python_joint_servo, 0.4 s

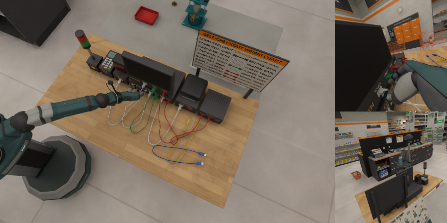R joints -49 63 45 5 71, 617 687 1013, 1 87 -50, 100 -1 1, 13, tips 15 27 124, 15 66 125, 7 44 72. Torso joints 570. Base. Camera 992 262 2088, -15 31 -94, 90 43 0
arm.servo_j([-0.848, 1.095, 0.786, 0.091, 1.233])
arm.gripper.move(0.013)
arm.move_thumb(0.015, 0.027, 0.124)
arm.move_index(0.015, 0.066, 0.125)
arm.move_middle(0.007, 0.044, 0.072)
torso.move(0.570)
base.move(0.000, 0.000, 0.000)

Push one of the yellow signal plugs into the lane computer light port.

arm.servo_j([-0.843, 1.070, 0.826, 0.078, 1.232])
arm.move_middle(0.007, 0.044, 0.073)
